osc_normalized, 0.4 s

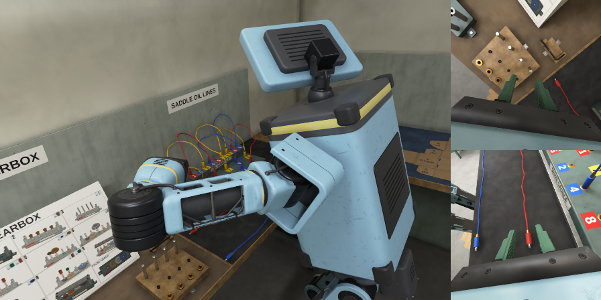R 384 -306 49, 2 71 -71, 100 -1 2, 40. L 383 342 151, 13 10 -99, 57 -82 0, 39. Base. Camera -240 768 760, 59 -67 -44, -77 -63 -8

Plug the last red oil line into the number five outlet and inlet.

[-0.007, 0.002, 0.013, -0.053, -0.054, 0.157, 0.27, 0.046, -0.096, -0.047, 0.093, -0.060, 0.111, 0.29, 0.000, 0.000, 0.000]
